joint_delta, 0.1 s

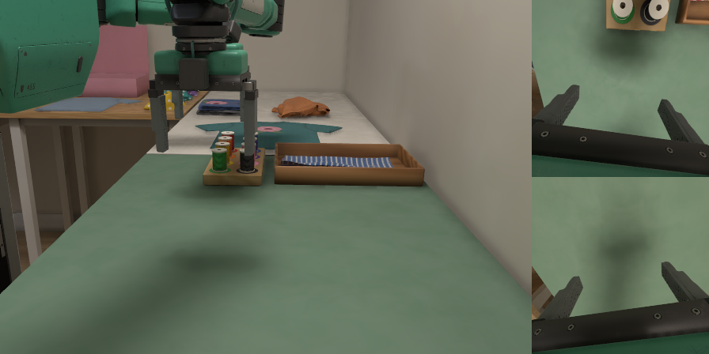R joints 111 51 -114 123 -84 76 -21, 480 -225 168, 1 0 -100, 100 -1 1, 109. L joints 85 21 -85 119 87 -95 8, 424 9 168, 0 0 -100, 100 0 0, 109. Torso joints 596. Base. Camera 664 -848 321, -15 94 -29, 99 16 1

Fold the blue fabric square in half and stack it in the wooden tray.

done
